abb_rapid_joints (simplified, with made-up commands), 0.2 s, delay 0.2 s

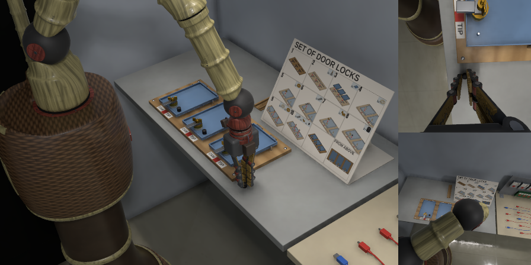R joints 34 31 43 84 0 22 42, 478 -302 849, 0 0 -100, 97 24 0, 12. Torso joints 353. Base. Camera 86 -1443 1959, 19 77 -61, 95 -31 -10
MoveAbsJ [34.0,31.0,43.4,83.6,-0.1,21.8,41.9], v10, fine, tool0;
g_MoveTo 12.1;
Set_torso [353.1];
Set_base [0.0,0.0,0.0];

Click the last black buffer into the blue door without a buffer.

MoveAbsJ [34.0,28.0,42.8,85.5,0.0,23.3,41.9], v80, fine, tool0;
g_MoveTo 0.0;
